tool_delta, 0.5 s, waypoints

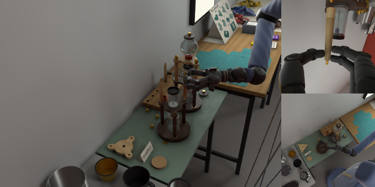R 162 683 1107, -100 0 -4, 4 0 -100, 13, tips 0 -20 159, 15 17 159, -15 16 160. Base. Camera 946, -4 56 83, 100 7 0

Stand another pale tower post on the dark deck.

R516500502502499498487t500507496i500494498m500494496
